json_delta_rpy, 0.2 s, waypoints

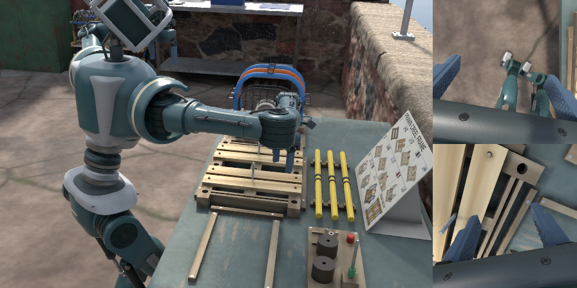R 423 -318 161, 1 0 -100, -23 -97 -1, 66. L 400 362 359, 0 -1 -100, 26 -97 1, 110. Base. Camera -523 -1183 826, 56 71 -43, 79 -61 2

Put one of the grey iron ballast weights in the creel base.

{"right": {"position": {"x": -22.9, "y": -49.6, "z": -9.2}, "rotation": {"roll": 0.0, "pitch": 0.0, "yaw": -0.9}}, "left": {"position": {"x": -0.3, "y": 0.2, "z": 0.1}}, "base": {"forward": 0.1, "left": 0.0, "turn_left": 0.0}}
